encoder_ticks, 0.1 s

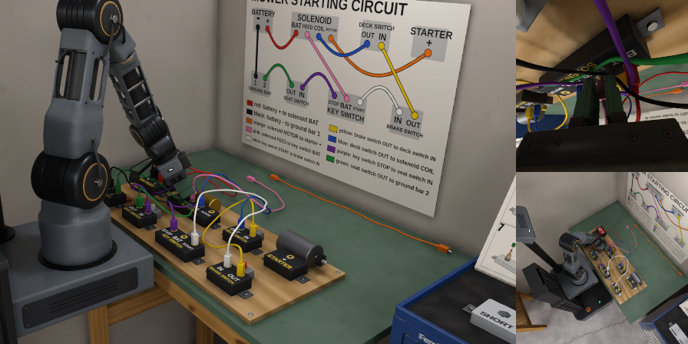R joints -29 10 140 -64 28 115, 392 94 918, 42 -24 -87, 49 87 0, 12. Torso joints 492. Base. Camera -314 -972 1448, 62 70 -35, 76 -65 4
1719,2165,3644,1325,2362,3362,12,492,0,0,2048

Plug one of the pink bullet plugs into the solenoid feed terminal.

1720,2186,3643,1297,2354,3394,0,491,0,0,2048
